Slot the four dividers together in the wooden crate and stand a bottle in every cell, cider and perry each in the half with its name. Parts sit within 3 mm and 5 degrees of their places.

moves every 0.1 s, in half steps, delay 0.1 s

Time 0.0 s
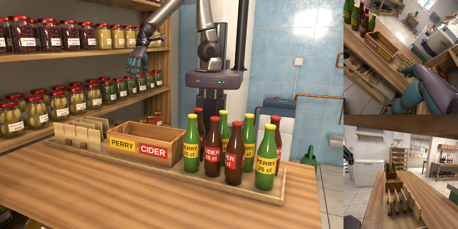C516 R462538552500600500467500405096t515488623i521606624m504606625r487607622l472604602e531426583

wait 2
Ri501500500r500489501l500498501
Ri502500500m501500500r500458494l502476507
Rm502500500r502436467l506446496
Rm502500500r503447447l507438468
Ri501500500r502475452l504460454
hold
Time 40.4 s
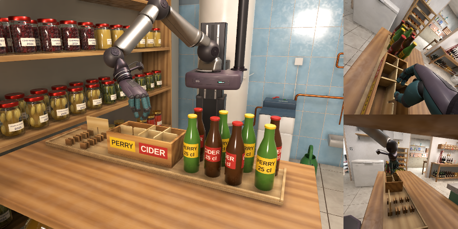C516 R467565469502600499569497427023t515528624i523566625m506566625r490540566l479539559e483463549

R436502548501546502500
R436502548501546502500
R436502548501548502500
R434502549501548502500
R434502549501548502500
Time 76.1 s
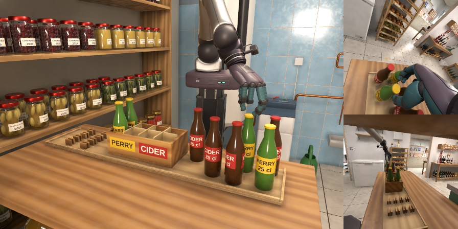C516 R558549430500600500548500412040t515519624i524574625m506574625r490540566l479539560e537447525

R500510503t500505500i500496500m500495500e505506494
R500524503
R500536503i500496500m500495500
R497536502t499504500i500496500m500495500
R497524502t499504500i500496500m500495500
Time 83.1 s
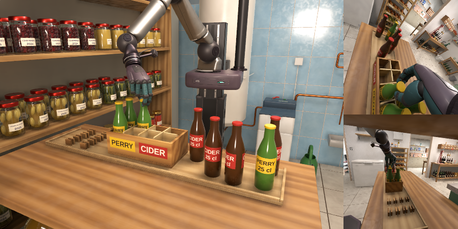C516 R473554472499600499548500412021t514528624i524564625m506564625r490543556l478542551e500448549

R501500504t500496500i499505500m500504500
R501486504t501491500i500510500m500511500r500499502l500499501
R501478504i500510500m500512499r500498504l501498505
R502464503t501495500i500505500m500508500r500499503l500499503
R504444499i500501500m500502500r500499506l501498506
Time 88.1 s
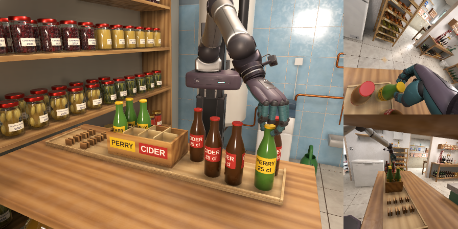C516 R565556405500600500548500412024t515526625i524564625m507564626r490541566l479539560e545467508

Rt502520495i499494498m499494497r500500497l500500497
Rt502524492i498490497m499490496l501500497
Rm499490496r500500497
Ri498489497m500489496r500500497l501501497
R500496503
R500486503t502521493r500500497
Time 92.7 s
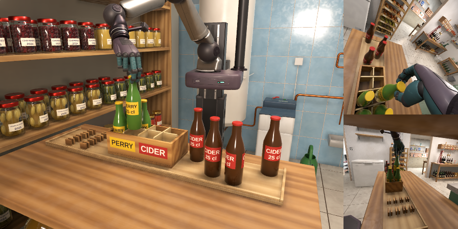C516 R466530458500600500548500412020t515529624i524564625m506564625r490542557l478541551e504448543

hold
R501500502
R501506504497500500500
R500514507
R499524506
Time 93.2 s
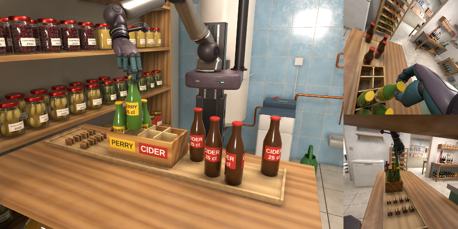C516 R466531458500600500548499412020t515529624i524563625m506564625r490542557l478541551e503448544

R501536504
R501554502
R501566502
R501576502
R501572502
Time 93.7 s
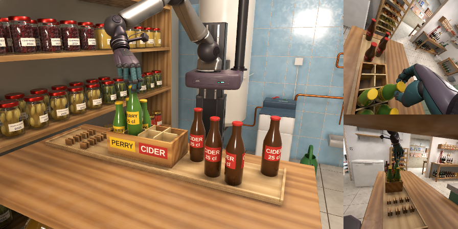C516 R466542458501600499548499412020t515529624i524563625m506564625r490542557l478541551e500452542

R502564503
R502542503
R502522503t501521493i497488496r500501499l500501499
hold
hold
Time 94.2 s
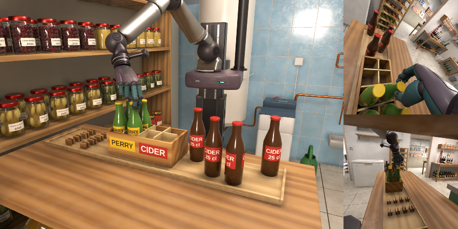C516 R466553458501600499548499412020t515529624i523564625m506564625r490543556l478542551e496456540

hold
R501512502t501516495i499491497m500491496
R501522502t500505499i500497499m500497499
R501514502t500499500i500501500m500501500
R502502503t500497500i500504500m500504500
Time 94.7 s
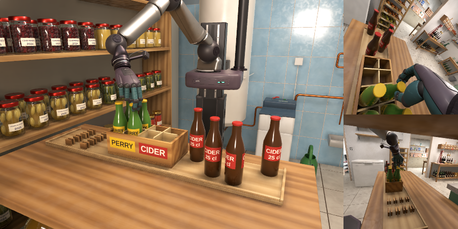C516 R466555458500600499548499412021t514528624i523564625m506564625r490543556l478542551e496457540

R501492502t500496500i500506500m500506500
R501482502t500491500i500510500m500510500r500498504l500498504
R502462503t501493500i500508500m500507500r500499504l500499503
R507444503t501496500i501504500r500498507l501498506
R529430496l501499502
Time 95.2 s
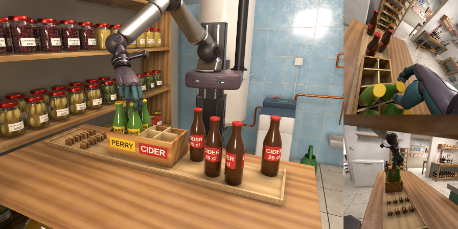C516 R466550458500600499548499412040t515519624i523574625m506574625r490541560l478540554e497454541

R559434493r500500504l501498503e552456507
R593454486r500500502l501499503
R615476482r500500502
R625494480m501500500l500500502
R628502480r500500502
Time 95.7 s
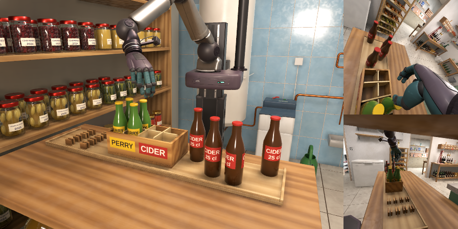C516 R485541455500600499548499412040t515519624i524574625m506574625r490541565l479539559e509445542

R628506480501500502500r500499501l500500501
R630508479
R628512480
R621518481
R596528486
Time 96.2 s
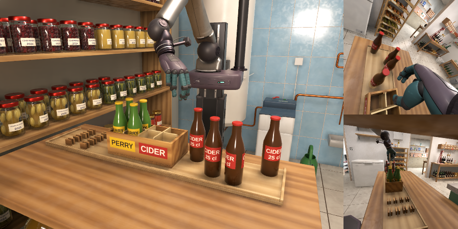C516 R513544450500600500548500412040t515519624i524574625m507574625r490540566l479539559e519441541

R566538490
R532532497
hold
hold
hold
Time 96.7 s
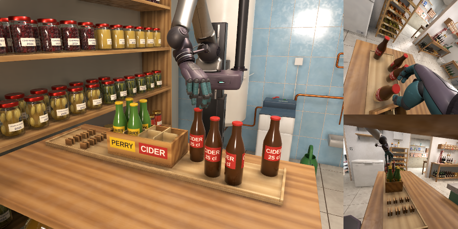C516 R521549448500600500548500412040t515519624i524574625m507574625r490540566l479539560e521442538

R500498503
hold
R500506503t500505500i500496500m500495500
R500516503502500499500
R500530503i500496500
R498536501t500504500i500496500m500495500
R498532501i500496500
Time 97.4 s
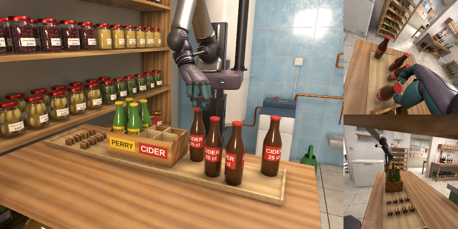C516 R521552448500600500548500412031t515524624i524570625m507569625r490540566l479539560e519444536

R500520503t500503500i500496500m500495500
Rt500504500i500496500m500495500
Ri500496500m500495500
Rt499499500i500496500m500501500
Ri500498501
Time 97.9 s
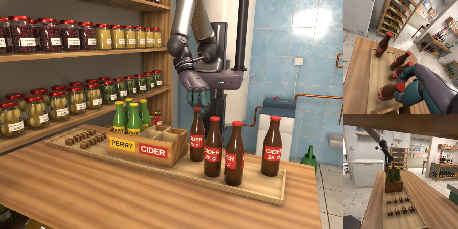C516 R521556448500600500548500412023t515526625i524564625m507564626r490540566l479539560e518445535

Rt500510498i499498499m499495498r500500499l500501499
Rt501518496i499494498m499490497r500500497l500500498
Rt502518495l501500497
Ri499492498m500490497r500500497l501500497
Rt501515496r500500497
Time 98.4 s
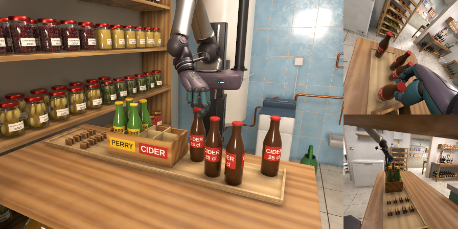C516 R521556448500600500548500412020t515529624i524563625m506565626r491540563l479539556e518446535

Rm500490496l501500497
Rr500500497l500500498
hold
Rr500500497l500501498
R497500502
hold
Ri499494498r499501499l500501499
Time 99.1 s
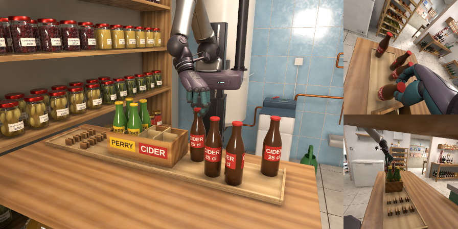C516 R521556448500600500548500412020t515528624i524563625m507564625r491540558l479540553e518446535

Rt500517495i499493498
Rt501519494i498492497m499489496l500501499
R500498503t501523492i498491497m499488495r500501499l500501499
R501488502
R503472500r500502499l500501499
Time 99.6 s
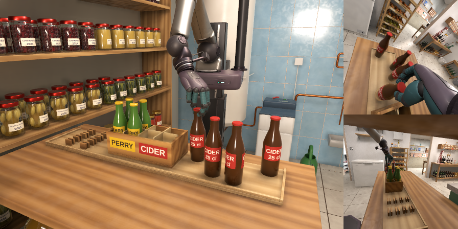C516 R521556448500600500548500412019t515529624i524563625m506564625r490541557l479541551e518445535

R508442497t501515495i499494498m500490496e533476516
R510414497t501517495i499493498m500489496
R507392500t501520494i499492497m500488495r500501499
R498386504t501522493i499491497m499487495
R481392511
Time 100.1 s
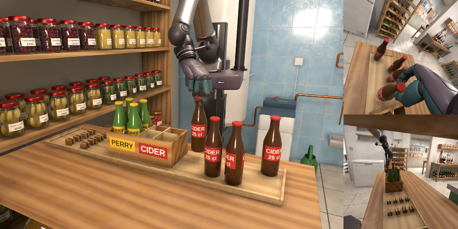C516 R522542447500600500548500412020t515529624i524563625m507564626r490543556l478542551e525439541

R464406518
R440428530
R420450539
R403476549
R392496555
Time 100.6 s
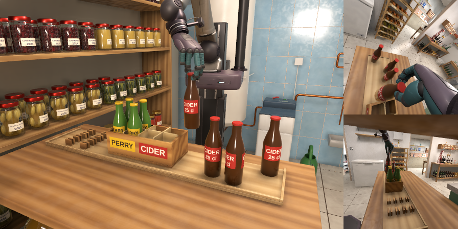C516 R512525452500600500548500412019t514529624i524562625m506564626r490543555l478542551e525435549

R392512555
R398520553
R416522544
R437516532
R465510520
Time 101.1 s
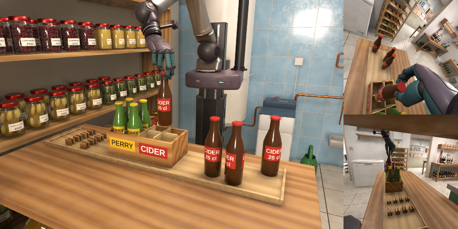C516 R490529463500600500548500412019t514529624i524562625m506564626r490543555l478542551e517437551

hold
hold
Rt502522493m500486494
hold
hold
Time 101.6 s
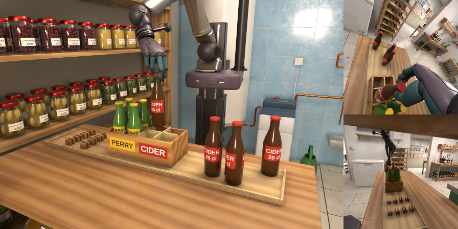C516 R487530465500600500548500412019t514529624i524562625m506564626r490543555l478542551e516437551

hold
hold
hold
hold
R503502505498500501500
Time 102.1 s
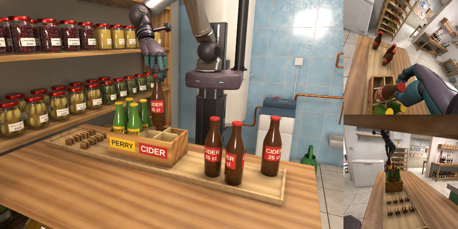C516 R487530465500600500548500412019t514529624i524562625m506564626r490543555l478542551e516437551

R505510507497500502500
R503520508
R502528506e496506491
R501546504e487512482
R501560502e479520478
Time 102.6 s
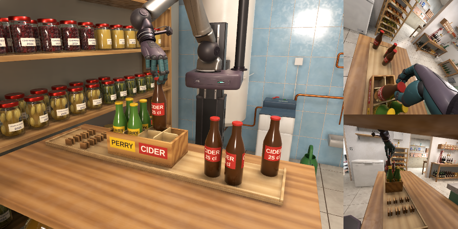C516 R488534465499600499548500412019t514529624i524562625m506564626r490543555l478542551e515438550

R501574502e471526476
R501576502e468528476
R500568503e469526478
R500554503e475522481
R501532504e485514489
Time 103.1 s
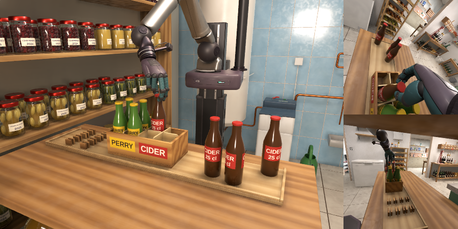C516 R488550465499600499548500412019t514529624i524562625m506564626r490543555l478542551e508444546

R502512503497500500500e494508495
Rt503522493i498492498m499485493
hold
hold
R498496501
